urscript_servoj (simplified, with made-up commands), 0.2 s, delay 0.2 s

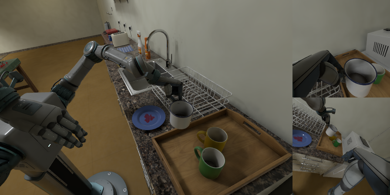R joints 156 59 83 123 74 117 -157, 354 -133 314, 0 0 -100, 100 4 0, 93, tips 15 -10 122, 21 103 119, 4 105 123, -13 105 119, -28 101 98. L joints 136 35 54 89 -77 -55 105, 683 105 223, 30 -41 -86, -90 -42 -11, 0, tips 13 -43 120, 18 -50 120, 7 -32 70, -8 -29 64, -16 -31 56. Torso joints 764. Camera 633 -332 593, -15 78 -61, 99 11 -11
right: servoj([2.7197, 1.0325, 1.4436, 2.1467, 1.2835, 2.0456, -2.7367])
right: rq_move(0)
right: set_thumb([0.015, -0.010, 0.122])
right: set_index([0.021, 0.103, 0.119])
right: set_middle([0.004, 0.105, 0.123])
right: set_ring([-0.013, 0.105, 0.119])
right: set_little([-0.028, 0.101, 0.098])
left: servoj([2.3768, 0.6131, 0.9351, 1.5591, -1.3493, -0.9543, 1.8403])
left: rq_move(255)
left: set_thumb([0.013, -0.043, 0.120])
left: set_index([0.018, -0.050, 0.120])
left: set_middle([0.007, -0.032, 0.070])
left: set_ring([-0.008, -0.029, 0.064])
left: set_little([-0.016, -0.031, 0.056])
set_torso([0.764])

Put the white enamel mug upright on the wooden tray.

right: servoj([2.7199, 1.0322, 1.4439, 2.1459, 1.2837, 2.0457, -2.7370])
left: servoj([2.3391, 0.5092, 0.8749, 1.6484, -1.5786, -0.8400, 2.1053])
left: set_thumb([0.023, -0.074, 0.102])
left: set_index([0.024, -0.023, 0.103])
left: set_ring([-0.008, -0.029, 0.063])
left: set_little([-0.016, -0.031, 0.057])
